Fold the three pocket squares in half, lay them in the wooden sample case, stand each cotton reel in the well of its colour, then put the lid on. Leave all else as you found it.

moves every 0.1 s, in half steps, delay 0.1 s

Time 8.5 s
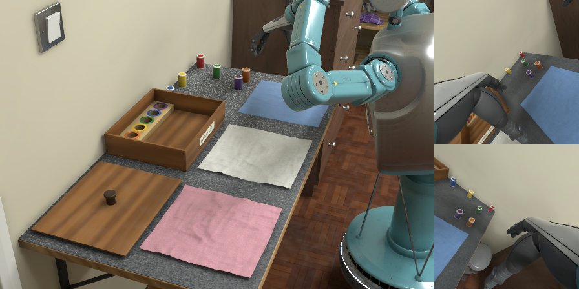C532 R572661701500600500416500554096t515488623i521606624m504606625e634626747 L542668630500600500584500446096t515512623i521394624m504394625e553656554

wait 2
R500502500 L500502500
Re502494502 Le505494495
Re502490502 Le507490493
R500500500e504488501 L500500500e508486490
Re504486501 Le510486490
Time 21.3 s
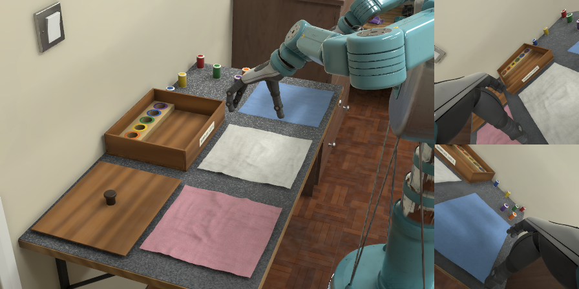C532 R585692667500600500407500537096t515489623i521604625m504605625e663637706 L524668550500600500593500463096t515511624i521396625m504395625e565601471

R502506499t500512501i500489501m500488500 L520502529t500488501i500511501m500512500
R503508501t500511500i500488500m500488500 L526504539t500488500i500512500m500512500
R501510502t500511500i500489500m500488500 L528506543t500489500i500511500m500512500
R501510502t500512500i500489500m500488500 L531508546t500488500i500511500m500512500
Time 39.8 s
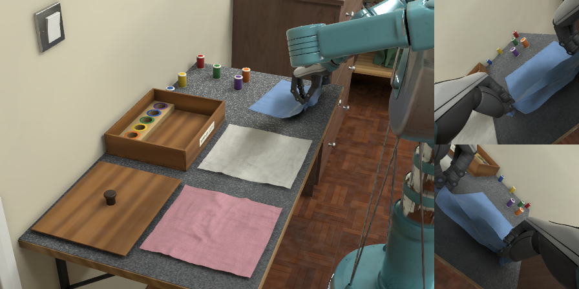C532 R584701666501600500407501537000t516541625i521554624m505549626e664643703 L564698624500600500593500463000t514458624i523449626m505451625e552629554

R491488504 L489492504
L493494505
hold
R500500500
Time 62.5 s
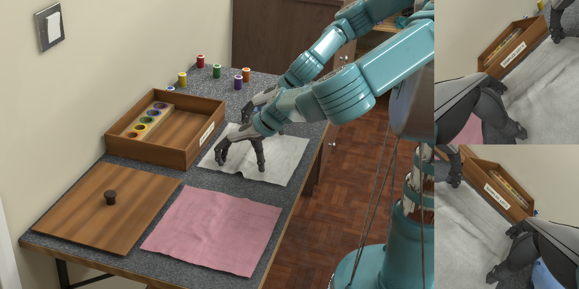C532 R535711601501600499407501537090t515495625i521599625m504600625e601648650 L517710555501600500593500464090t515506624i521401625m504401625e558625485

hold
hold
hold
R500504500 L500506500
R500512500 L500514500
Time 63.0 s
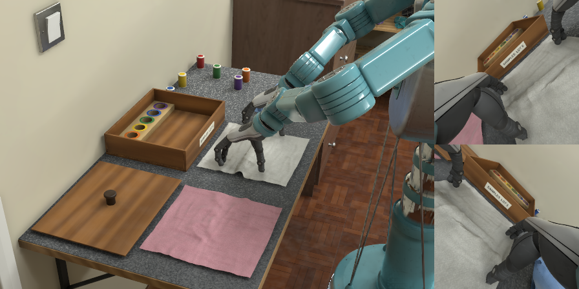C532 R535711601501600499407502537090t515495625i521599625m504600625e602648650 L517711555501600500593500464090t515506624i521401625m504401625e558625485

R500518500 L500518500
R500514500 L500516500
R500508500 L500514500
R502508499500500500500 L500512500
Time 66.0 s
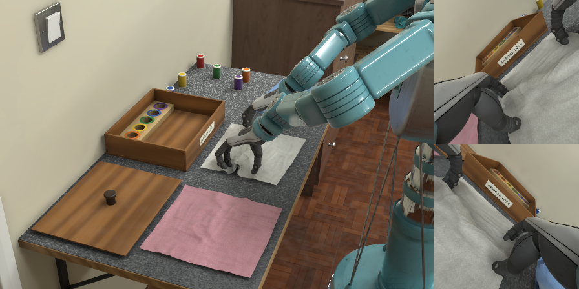C532 R534713601500600500407500537058t515514624i521579625m504595625e602649649 L516714556500600501593501464057t515488624i521420625m504413625e558627486

Rt500503500i500495500 Lt501496500i500505500m500505500
R502508499t500503500i500495500 Lt501496500i500505500m500505500
Rt500503500i500495500 Lt501496500i500505500m500505500
Rt500503500i500494500 Lt500496500i500505500m500505500
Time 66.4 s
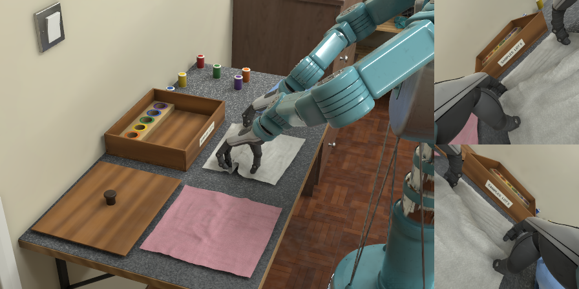C532 R534713601500600499407500537053t515518624i521577626m504594625e602649649 L516714556500600501593501464049t515485624i521422626m504419625e558627486

Lt500496500i500505500m500505500
R504508499t500502500i500499499m500501500 Lt500496500i500506500m500504500
Rt500502500 Lt500496500m500504500
Rt500502500 Lt500496500i500501499m500504500
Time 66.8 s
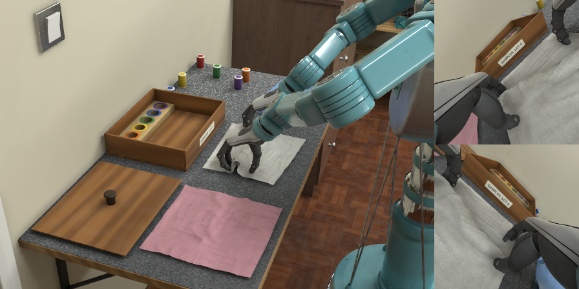C532 R534713601500600499407500537050t515520624i521577625m504594625e602649649 L516714556500600501593501464042t515481624i521424626m504424625e558627486

Rt500502500i500500501 Lt500496500m500504500
Rt500502500i500501500 L503508497t500496500m500504500
Rt500502500 Lt500496500m500504500
Rt500502500 Lm500504500
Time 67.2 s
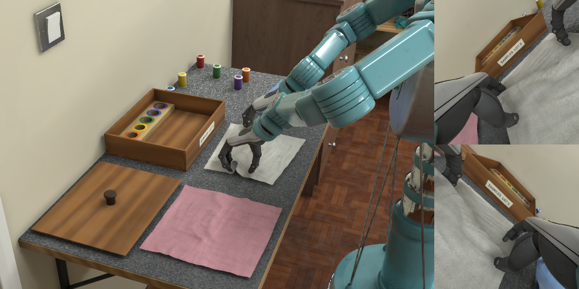C532 R535713601500600499407500537049t515522624i521576625m504596625e602649649 L517714555500600501593500464038t515479624i521424625m504428625e558627486

Rt500501500i500497500m500498501 Lt500496500m500504500
Rt500507499i500493500m500496501 Lt500495500m500504500
Rt501512497i500490498m500494500 Li500499501m500504501
Rt501513497i500491498m500493500 Lt500495500m500504501
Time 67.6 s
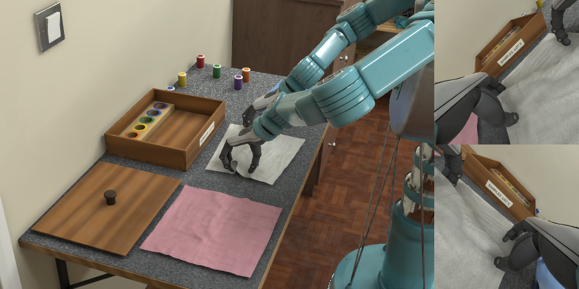C532 R534713601500600499407500537040t515527623i521570625m504595625e602649649 L517714555501600500593500464035t515478625i521424625m504432625e557627486

Rt501510498i500493499m500492500 L499506496t500494499m500505500
Rt500506499i500495500m500492501 Lt500495500i500499500m500505500
Rt500504499i500496500m500492500 Lt500495500m500505500
Rt500504499i500496499m500491500 L503508497m500505500
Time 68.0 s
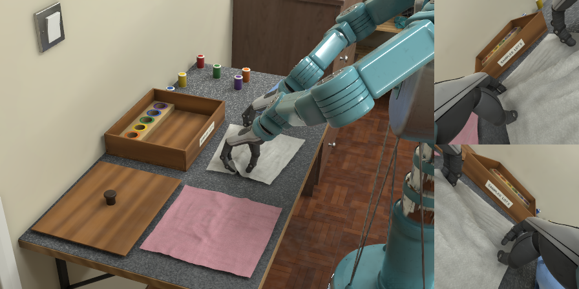C532 R534713601500600500407500537024t516537621i521563624m504591625e602649649 L516713555500600501593500464027t515472625i521424625m504437625e557627486

Rm500492500 Lt500495500m500505500
R502508499t500503499i500497499m500493500 L501508497t500495500m500505500
Rt500503500m500494500 Lt500495500m500505500
Ri500498500 Lt500494500m500506500
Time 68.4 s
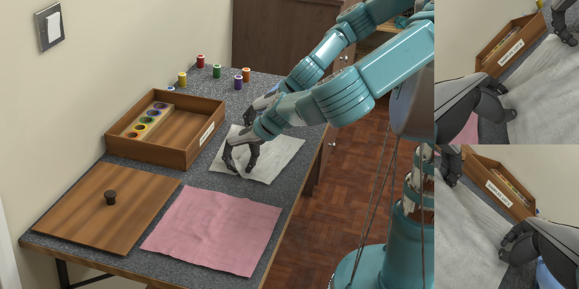C532 R534714601500600500407500537016t517541620i521559622m504586624e602649649 L517713555501600500593500464022t515470625i521423625m504442626e558627486

R504508499t500502500m500495500 L499506496t500498499m500506500
Rt500502499i500498500m500494500 Lm500506500
Ri500498500 Lm500506500
Rt500502500 Lm500506500
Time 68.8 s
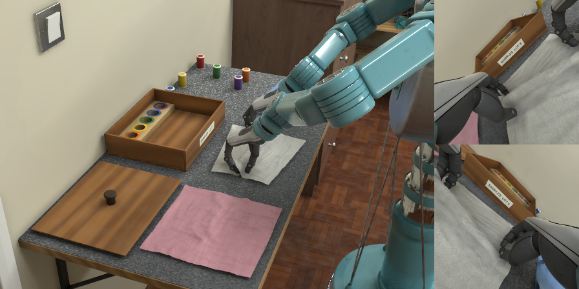C532 R534714601500600500407500537013t517543620i521557623m504584624e602649649 L517713555501600500593500464017t515468624i521423625m504449626e557627486

Ri500498500 Lt501495499i500504500m500501499
Rm500495500 L503508497t501489497i500508499m500501498
R504508500t500502500i500497500 Lt502484495i500511498m501502497
Rt500503499m500495500
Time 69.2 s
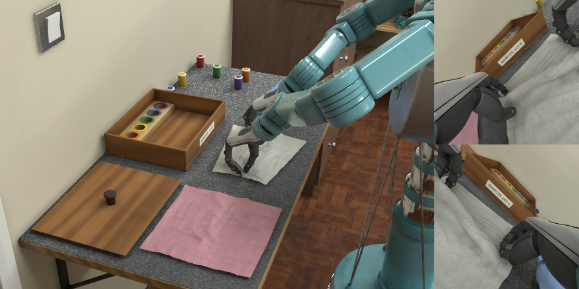C532 R534714601500600499407500537010t517544621i521556623m504581624e602649649 L516714555500600501593500464005t516460622i521428625m504452624e558627486

L501508497i500507499
Rt500503499i499497499m500495501 Lm500504499
Rt500503499 Lt499494498i500503500
L504508499m500505499
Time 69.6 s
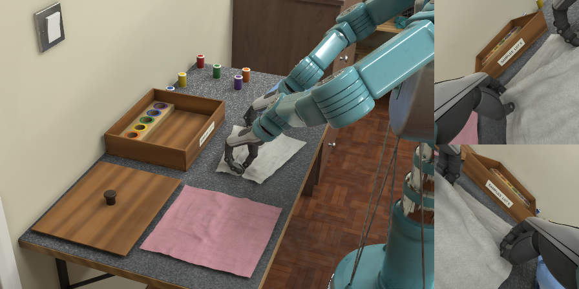C532 R534714601500600499407500537008t516545620i520555623m504579624e602649649 L516714555500600501593500464000t518456621i521434624m505452624e558627486

R504510499t500504499i500496499m500496500 Lt499494498i500503499
Lm500505498
R504508499m500496500 Lt499494498
Rm500496500 L503508497i500501500
Ri500496498
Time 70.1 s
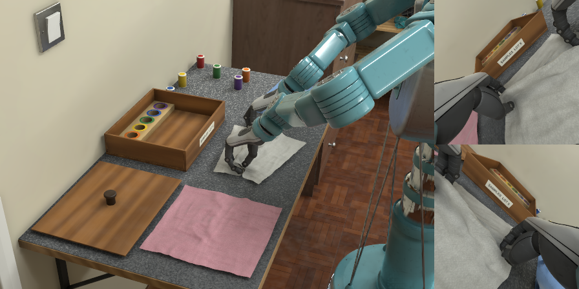C532 R534714601500600500407500537006t516545621i521555623m504577624e602649649 L516714556500600500593500464000t518454621i521437623m504453624e558627486

Rt501504498i500495498m500496500
Lt498495498m501505498
L503508497i500501500
Rt501504499
hold
R504508500
Rt501505498
Rm500497500 Lt498494498
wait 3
Li500502500
hold
Lm500506499
Lm500506498
R502496499500500500500t501500500i500499500m500499501
R504488499t499482504i500515503m500507502 Lt498493497
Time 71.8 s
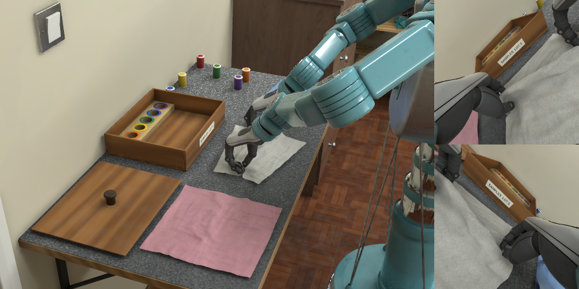C532 R534714601500600499407500537005t516546621i521555624m504576624e602650649 L516714555500600500593500464000t519454621i521438624m505454625e558627486

R503480497t499461504i501529503m500516501
R503474497502500499500t499457502i500534501m500518500
R501472497t500469500i500526499m500512500
R501470497t500485499
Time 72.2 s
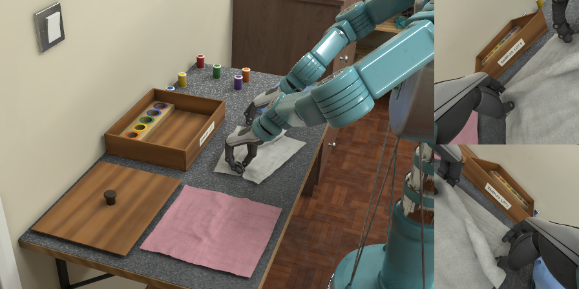C532 R535709600500600500407500536065t515508625i522585626m504591625e601648650 L516714555500600500593500464000t519454621i521438624m505454624e558627486

R501478497501500502500
R500490500
hold
hold
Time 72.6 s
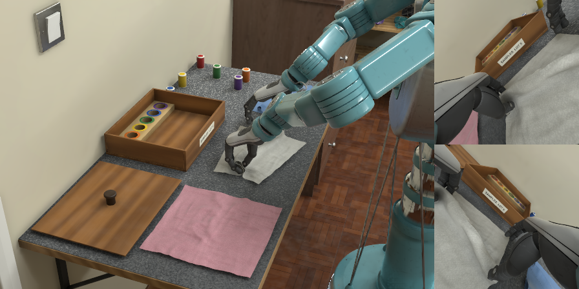C532 R535705600499600501407499537080t515499624i521594625m504594625e601648651 L516714555500600500593500464000t519454621i521438624m505454624e558627486

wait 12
R499504498
R500508496
R502512495
R502516495501500502500
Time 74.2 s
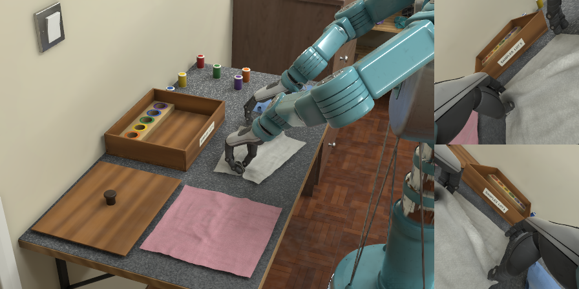C532 R535707600499600501407499536080t515499624i521594625m504594625e601648650 L516714555500600500593500464000t519454621i521438624m505454624e558627486

R500516494
R500514494
R502512495
R500512496501500502500
